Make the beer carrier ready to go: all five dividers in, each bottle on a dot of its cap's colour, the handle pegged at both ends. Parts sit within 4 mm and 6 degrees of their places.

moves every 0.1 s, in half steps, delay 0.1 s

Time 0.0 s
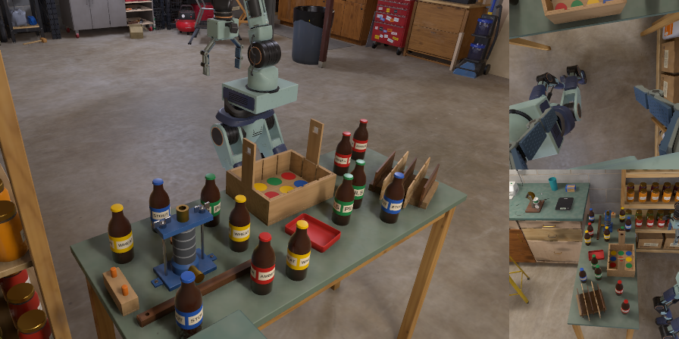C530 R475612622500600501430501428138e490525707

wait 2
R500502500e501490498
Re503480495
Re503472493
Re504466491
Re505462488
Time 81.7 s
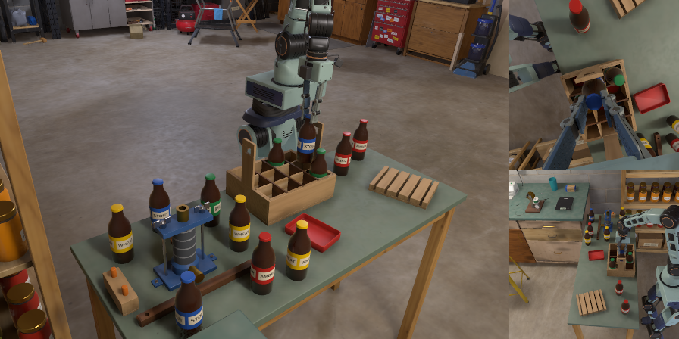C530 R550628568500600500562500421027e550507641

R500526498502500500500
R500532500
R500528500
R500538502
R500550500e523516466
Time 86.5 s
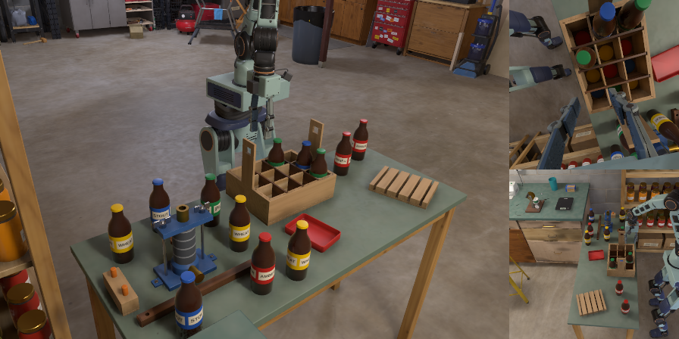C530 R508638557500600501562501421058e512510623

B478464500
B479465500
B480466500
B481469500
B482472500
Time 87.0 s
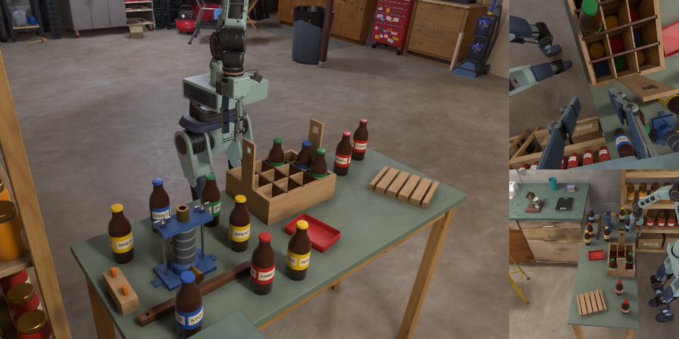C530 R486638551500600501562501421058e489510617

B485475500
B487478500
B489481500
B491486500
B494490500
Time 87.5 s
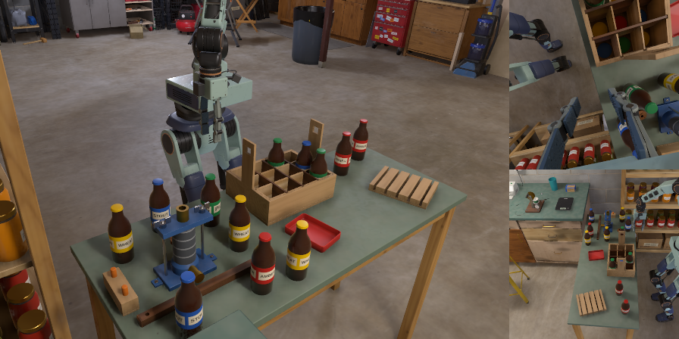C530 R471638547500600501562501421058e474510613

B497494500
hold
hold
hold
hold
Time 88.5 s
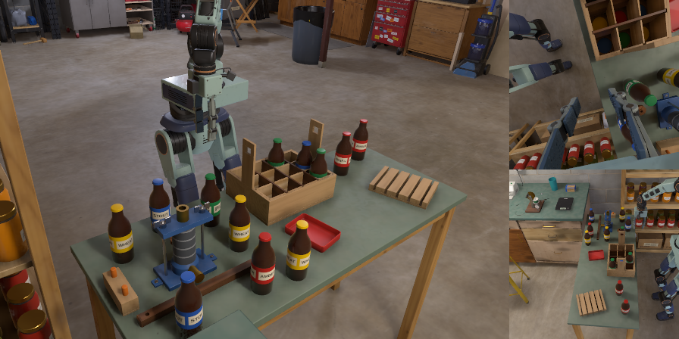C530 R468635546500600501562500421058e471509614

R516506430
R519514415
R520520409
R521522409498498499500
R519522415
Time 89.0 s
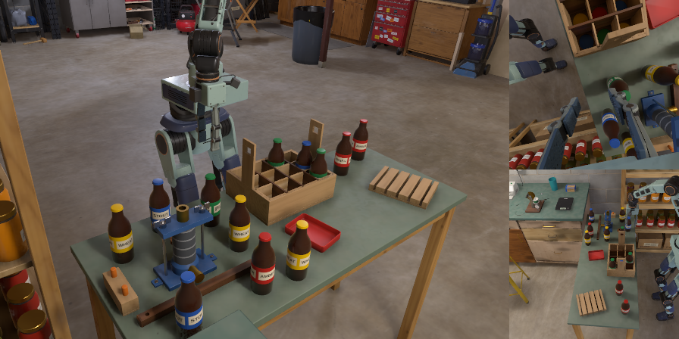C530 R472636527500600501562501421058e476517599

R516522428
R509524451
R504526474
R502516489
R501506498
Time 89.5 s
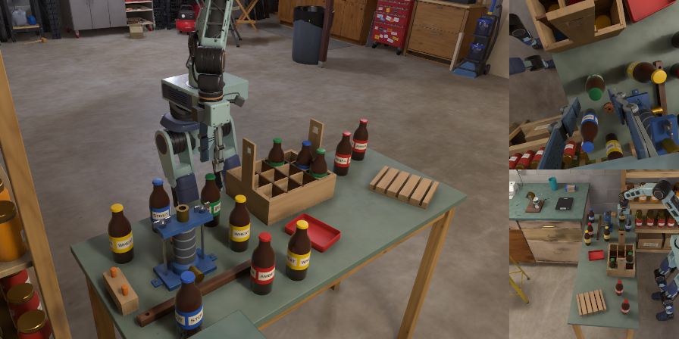C530 R476643510500600501562501422058e479527585

hold
hold
hold
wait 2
R502498500
hold
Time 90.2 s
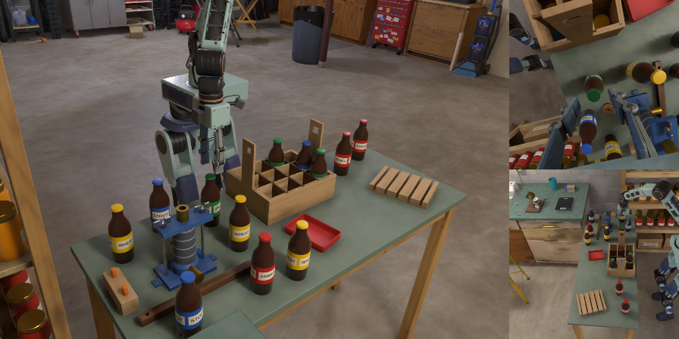C530 R476643510500600500562500422058e480528585

hold
hold
R496526499
R493552497e509522479
R493556497
R500542498
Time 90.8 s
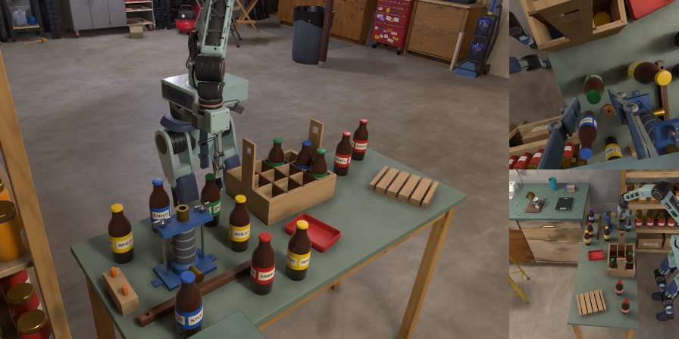C530 R475649510500600500562500422058e480530583

R500524502
hold
hold
hold
R500500500500500500460
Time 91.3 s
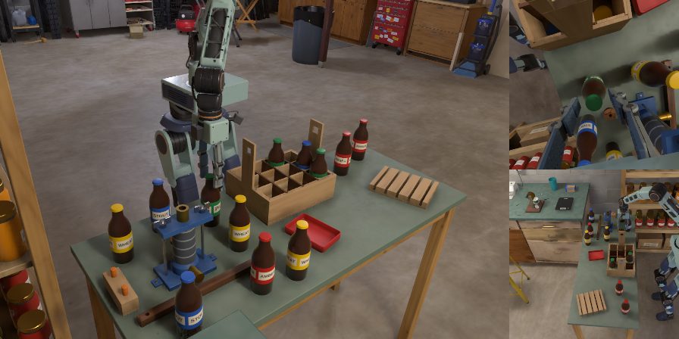C530 R475655510500600500563500422058e481533580

R500500500500500500460
R500500500500500500460
R500500500500500500460
R500500500500500500464
hold
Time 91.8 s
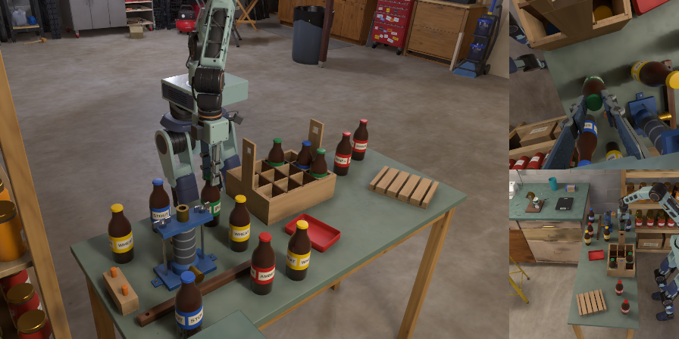C530 R475655510500600500563500422028e481533580

hold
hold
R500496500
R500478500
R500454500
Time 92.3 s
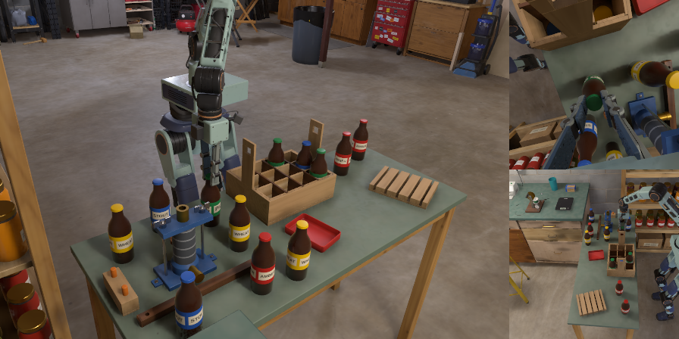C530 R475655510500600500563500422028e481532581

R502424500
R506404501
R514396499
R519398502
R525398502
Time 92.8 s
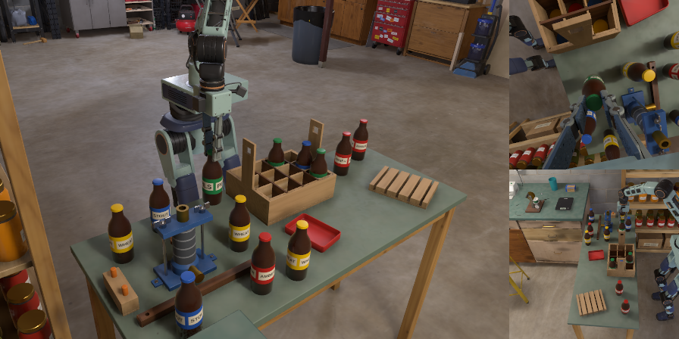C530 R477632510500600500563500422028e479525588

R532398505e506478535
R541404507
R546410512
R549412517
R555414522
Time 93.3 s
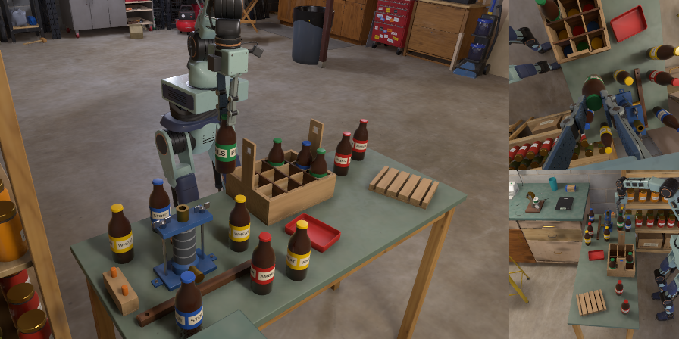C530 R488606512500600500562500422028e480519597

R558418529
R556424538500500500500
R553430549
R552438555
R542462558
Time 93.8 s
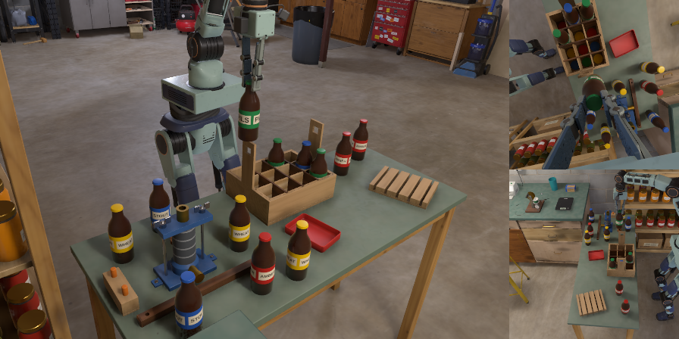C530 R503585522499600500562500422028e481515606

R534488556
R523520546502500500500
R517548537
R509576522
R505590513
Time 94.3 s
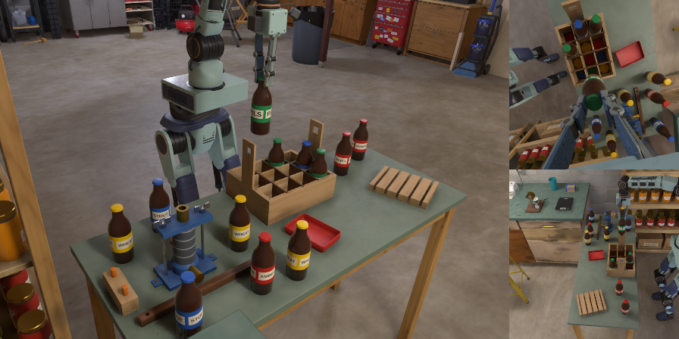C530 R510590535500600500562500422028e478510616

R501594506
R500590502e523510484
R500572500
R500552500
R498524500
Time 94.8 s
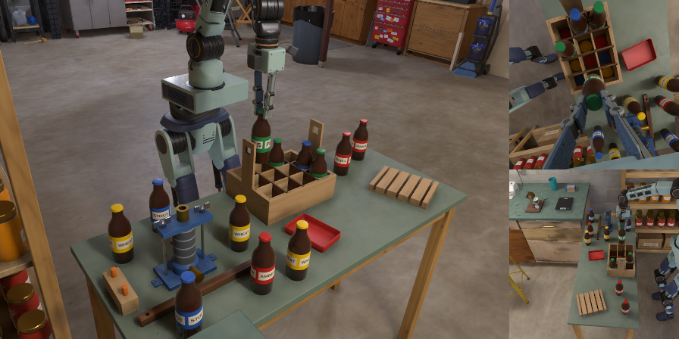C530 R511613536500600501562500422028e483512613

hold
hold
hold
R496510501500500498500
R492526500499500496500
R492544500
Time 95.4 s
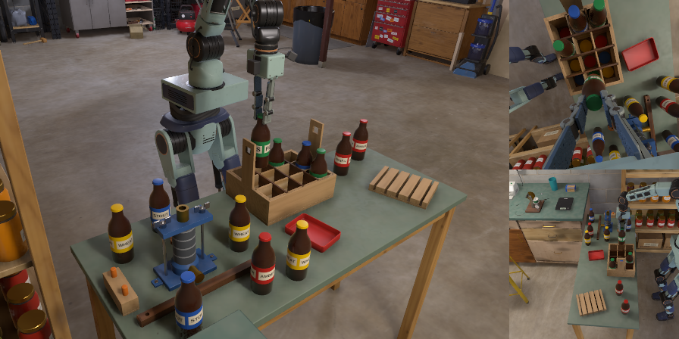C530 R510617536500600500562500422028e483513612

R498556499
R502552501
R500542502
R498540500
R498550500
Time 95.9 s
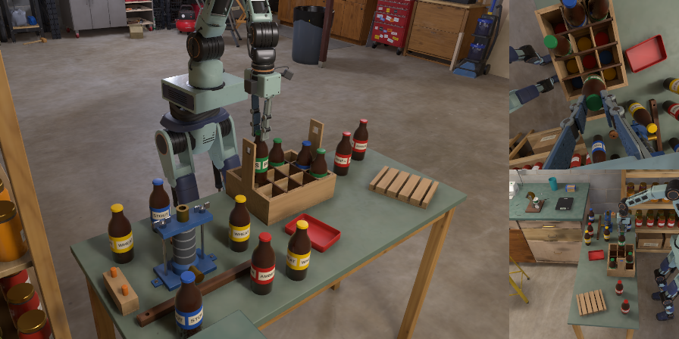C530 R510631536501600500562499422028e486515608

R500560500
R500568502
R500560500e522524472
R500542500e518520481
R500518500
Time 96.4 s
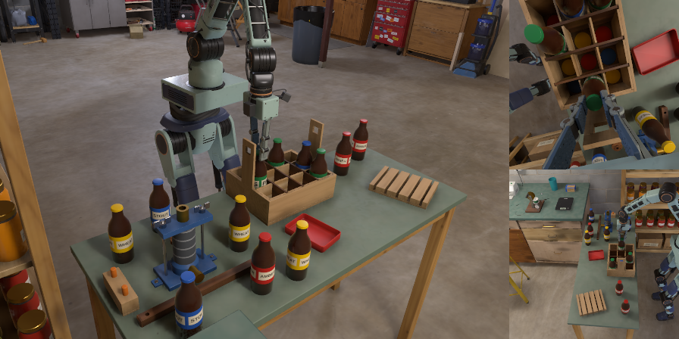C530 R509647536502600500562499422028e491521600

R499502502
hold
hold
R500500500500500500530
hold
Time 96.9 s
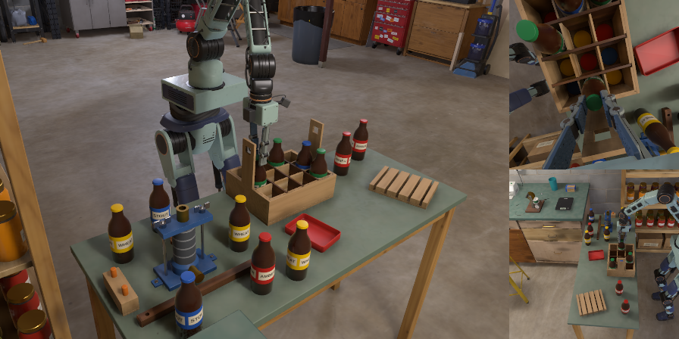C530 R509651536501600500562499422028e492522599

hold
hold
R500500500
hold
hold
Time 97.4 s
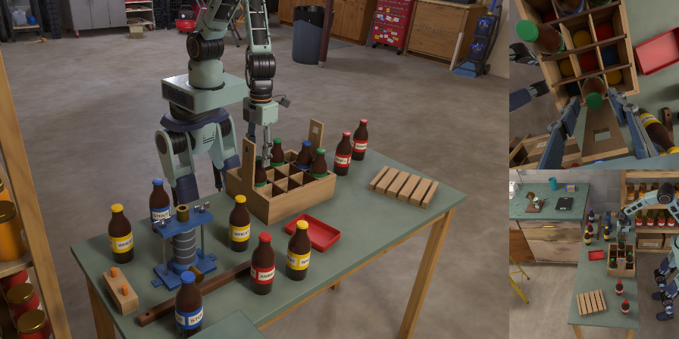C530 R509651536501600500562499422058e492522599

hold
R500478500
R500450500
R500424498
R499410494
R496406484
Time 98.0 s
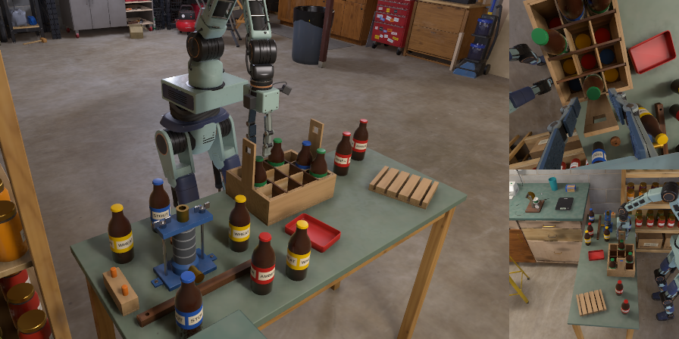C530 R509639535502600500562499422058e489519603

R493412471
R491434453
R487460437
R483492422
R481514410e521546431
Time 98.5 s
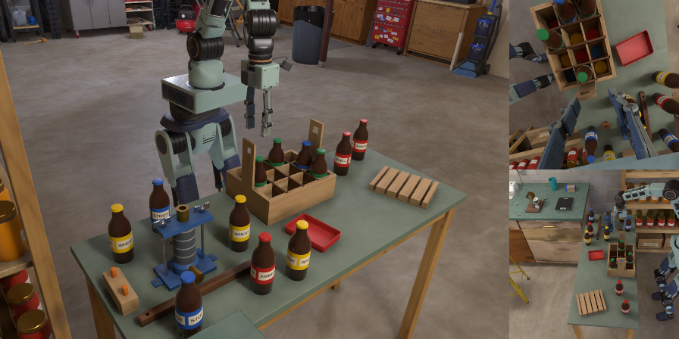C530 R507621526502600500562499422058e485517604

R480534406
R482546408499500502500
R480554408
R483556410
R482554414
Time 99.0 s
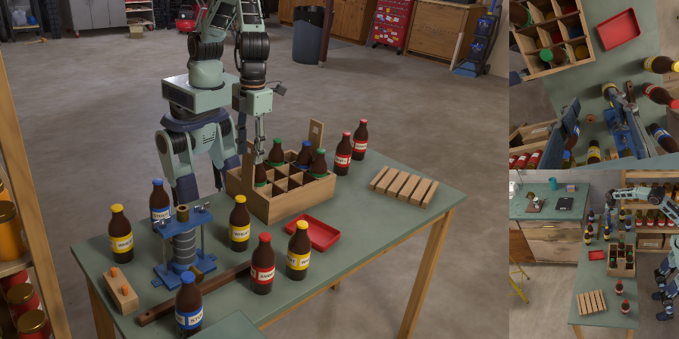C530 R502631499500600501563501422058e489533583

R483550422
R489546445
R495538468
R499522488
hold
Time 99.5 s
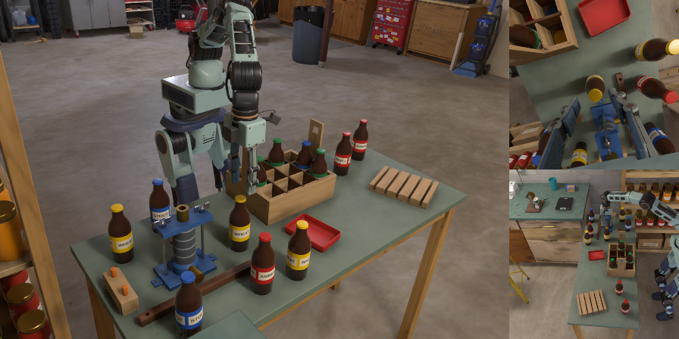C530 R499643483500600501563501422058e487552568

hold
hold
R497524497498502500500
R492548494
R493554497
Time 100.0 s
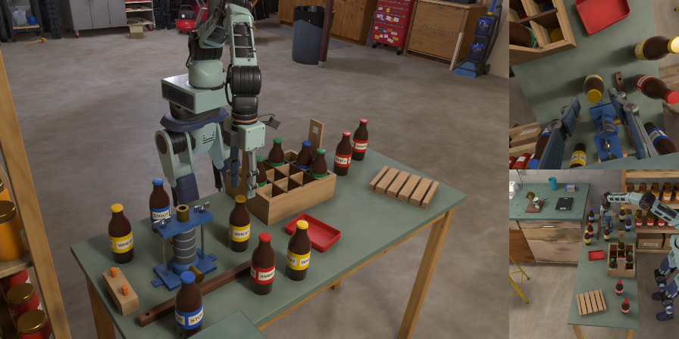C530 R498647483500600500562500421058e487553567

R498542499
R500522500
R500508500
hold
hold
R500500500500500500460
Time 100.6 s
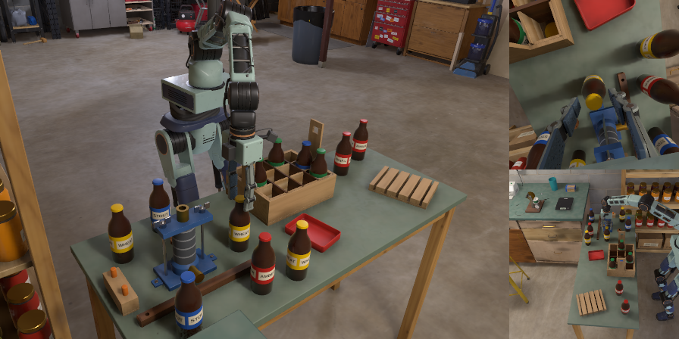C530 R498654483500600499562500421058e487556566

R500500500500500500460
R500500500500500500460
R500500500500500500460
R500500500500500500460
hold
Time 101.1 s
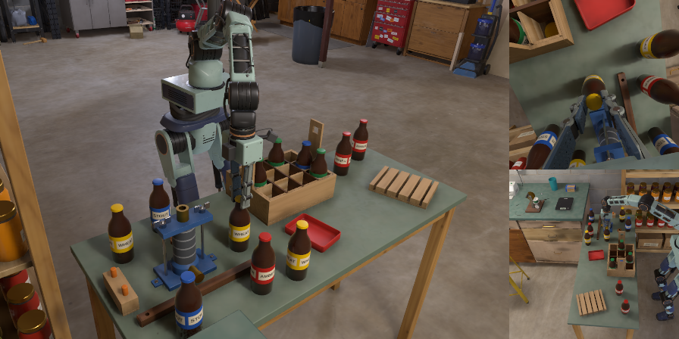C530 R498654483500600499562500421028e487556566

hold
hold
R500486500
R502464501
R507432504
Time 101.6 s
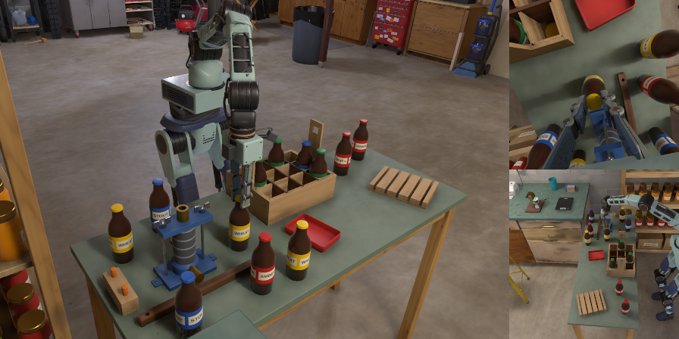C530 R498653483500600500562500421027e487556566

R513404513e508460525
R524394523
R537400534
R546410547
R553420557
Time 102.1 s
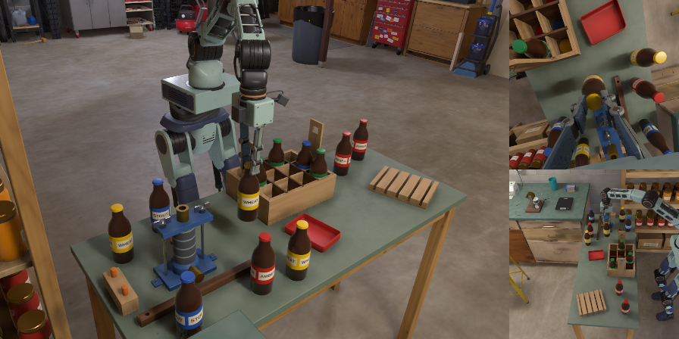C530 R504629489500600499562499421027e489545573

R555432567
R555442575
R549450587
R541456593
R530460600502498500500e500446578
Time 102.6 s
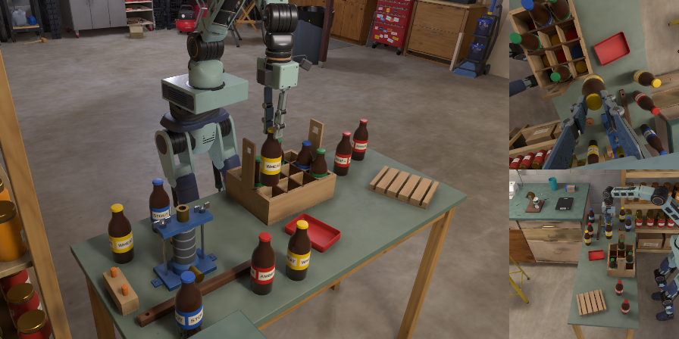C530 R518613509500600499562499421027e492529591

R520464602e490448578
R508468603
R496470604
R486480604
R476494600502500501500
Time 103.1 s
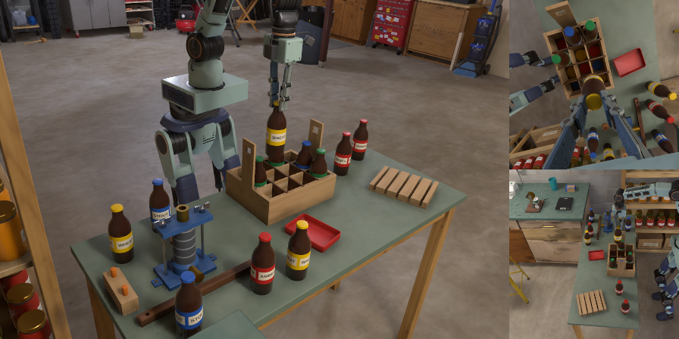C530 R521605538500600499562499422027e486514613

R472512589
R470532573
R474554555
R483574539
R491576523
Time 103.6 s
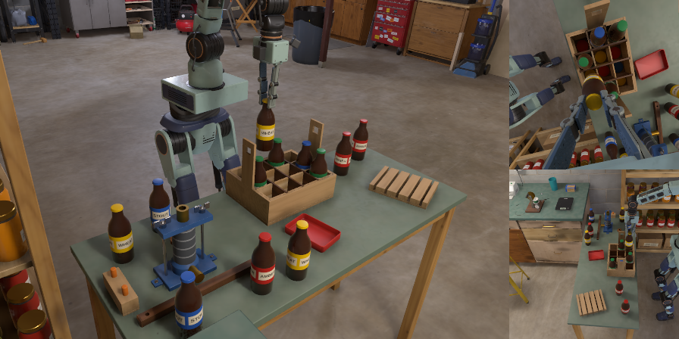C530 R514615558500600499562499422027e474507627

R494566510
R497542503
hold
R500498500
hold
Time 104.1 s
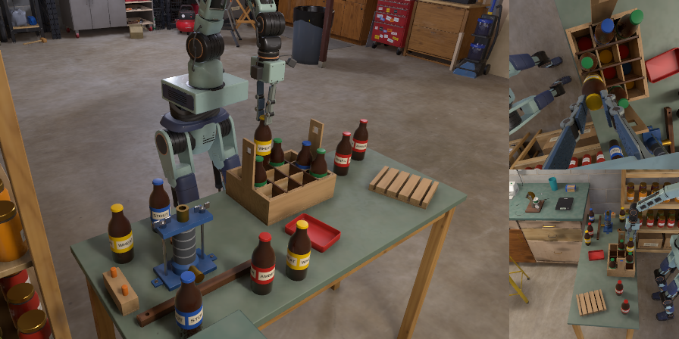C530 R513627560499600500562500422027e478508624

hold
R500510498
R500526498
R500530498
R498530500
R498540500
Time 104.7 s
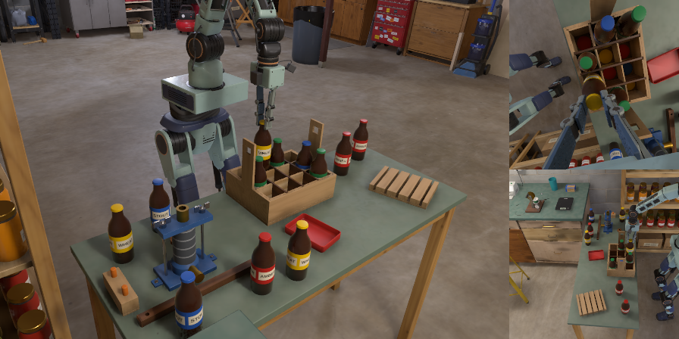C530 R513632560499600500562500422027e480509622

R500552502
R500560500500500500500
R500560500
R498548500e531518476
R500532502
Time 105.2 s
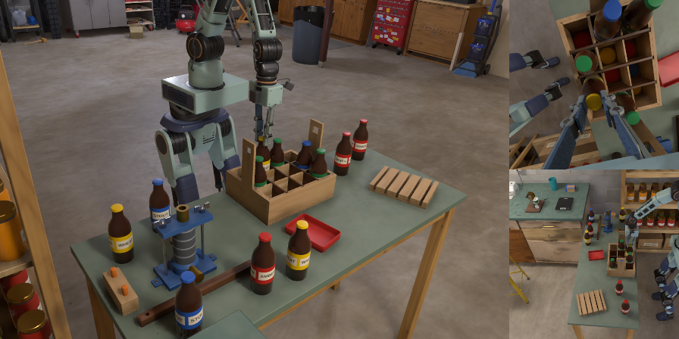C530 R513647560500600499562500422027e487513615

R500514502
hold
hold
R500502500500500500530
hold
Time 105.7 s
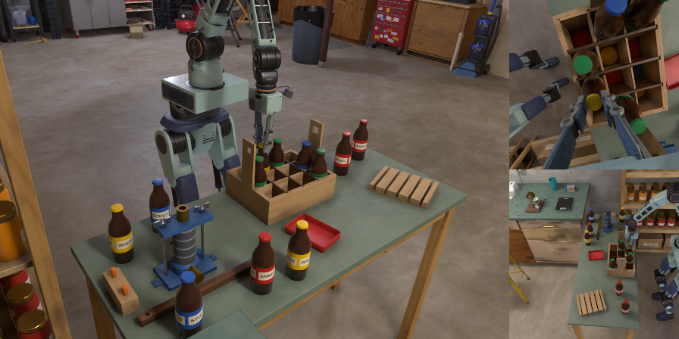C530 R513652560500600500562500422027e490515613

hold
hold
hold
hold
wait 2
R500476500
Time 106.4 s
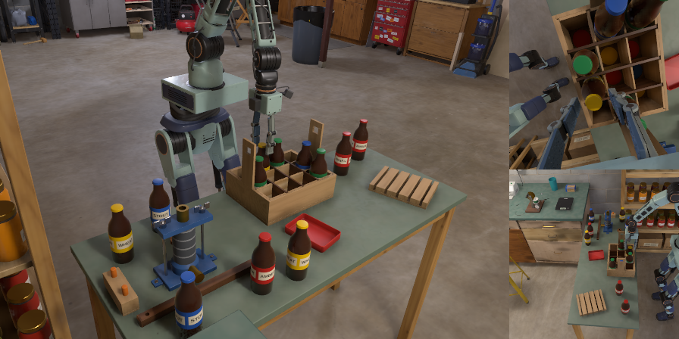C530 R513652560500600499562500422058e490515613

R502450501
R514426507
R528418512
R548420521
R565430532
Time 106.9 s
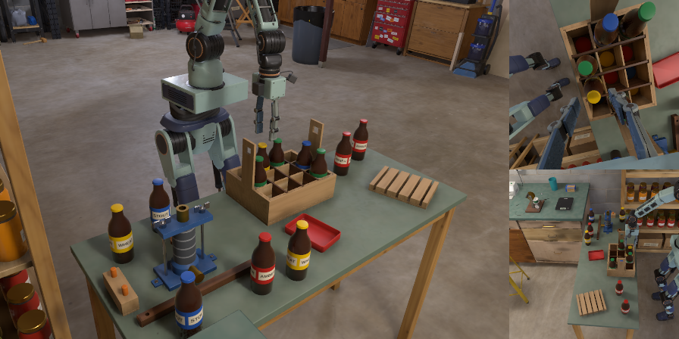C530 R516638561500600499562499422058e484510620

R581446538
R590462542
R595476545
R597486547
R599490546
